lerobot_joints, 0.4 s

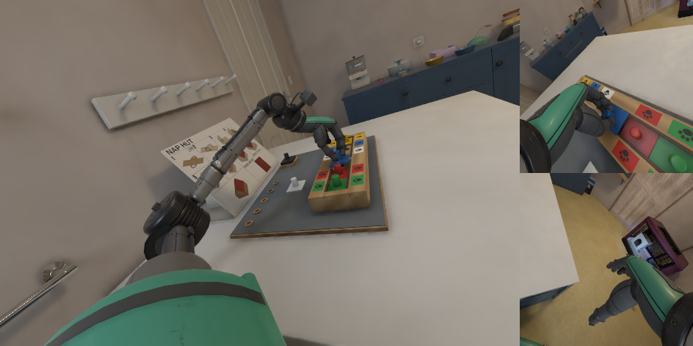R joints 144 27 -63 101 -92 114 -109, 475 -43 259, 0 0 -100, 100 0 0, 96, tips 15 -12 123, 21 106 124, 4 106 125, -13 107 122, -28 104 102. L joints 105 96 -60 87 93 -71 8, 536 581 80, 9 -13 -99, -97 -25 -6, 10, tips 15 -33 124, 24 -57 125, 7 -58 125, -10 -42 56, -22 -42 51. Torso joints 62. Base. Head 72 11. Camera 216 89 292, 20 93 -30, 87 -31 -38
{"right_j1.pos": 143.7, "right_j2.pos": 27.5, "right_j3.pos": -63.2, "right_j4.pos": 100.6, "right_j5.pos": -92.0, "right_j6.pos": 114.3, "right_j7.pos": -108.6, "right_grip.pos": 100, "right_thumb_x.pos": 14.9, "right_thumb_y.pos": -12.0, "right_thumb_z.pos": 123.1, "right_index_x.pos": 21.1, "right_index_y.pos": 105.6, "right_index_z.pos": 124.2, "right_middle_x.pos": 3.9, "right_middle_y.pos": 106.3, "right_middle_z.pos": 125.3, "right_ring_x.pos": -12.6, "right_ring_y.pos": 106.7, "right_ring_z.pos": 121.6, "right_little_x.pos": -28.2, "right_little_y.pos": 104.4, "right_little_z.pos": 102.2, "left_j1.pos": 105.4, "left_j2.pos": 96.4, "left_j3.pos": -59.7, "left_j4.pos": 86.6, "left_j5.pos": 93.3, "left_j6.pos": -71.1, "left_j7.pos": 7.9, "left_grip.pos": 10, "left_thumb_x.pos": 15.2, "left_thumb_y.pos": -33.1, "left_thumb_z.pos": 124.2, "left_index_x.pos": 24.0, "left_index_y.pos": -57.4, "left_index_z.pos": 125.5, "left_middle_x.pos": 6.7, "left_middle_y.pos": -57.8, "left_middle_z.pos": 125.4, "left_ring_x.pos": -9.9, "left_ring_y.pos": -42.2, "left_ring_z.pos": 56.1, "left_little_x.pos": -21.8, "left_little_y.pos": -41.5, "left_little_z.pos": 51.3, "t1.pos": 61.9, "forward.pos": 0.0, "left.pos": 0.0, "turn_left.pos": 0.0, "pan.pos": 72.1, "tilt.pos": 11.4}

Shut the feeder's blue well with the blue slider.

{"right_j1.pos": 143.7, "right_j2.pos": 27.5, "right_j3.pos": -63.2, "right_j4.pos": 100.7, "right_j5.pos": -91.9, "right_j6.pos": 114.3, "right_j7.pos": -108.6, "right_grip.pos": 100, "right_thumb_x.pos": 14.9, "right_thumb_y.pos": -12.0, "right_thumb_z.pos": 123.1, "right_index_x.pos": 21.1, "right_index_y.pos": 105.6, "right_index_z.pos": 124.2, "right_middle_x.pos": 3.9, "right_middle_y.pos": 106.3, "right_middle_z.pos": 125.3, "right_ring_x.pos": -12.6, "right_ring_y.pos": 106.7, "right_ring_z.pos": 121.6, "right_little_x.pos": -28.2, "right_little_y.pos": 104.3, "right_little_z.pos": 102.2, "left_j1.pos": 104.2, "left_j2.pos": 95.2, "left_j3.pos": -59.1, "left_j4.pos": 89.0, "left_j5.pos": 86.8, "left_j6.pos": -71.8, "left_j7.pos": 8.7, "left_grip.pos": 0, "left_thumb_x.pos": 16.3, "left_thumb_y.pos": -46.5, "left_thumb_z.pos": 120.0, "left_index_x.pos": 22.7, "left_index_y.pos": -50.7, "left_index_z.pos": 123.6, "left_middle_x.pos": 5.9, "left_middle_y.pos": -50.6, "left_middle_z.pos": 122.2, "left_ring_x.pos": -10.4, "left_ring_y.pos": -41.7, "left_ring_z.pos": 56.5, "left_little_x.pos": -21.4, "left_little_y.pos": -41.5, "left_little_z.pos": 51.3, "t1.pos": 61.9, "forward.pos": 0.0, "left.pos": 0.0, "turn_left.pos": 0.0, "pan.pos": 72.1, "tilt.pos": 11.4}
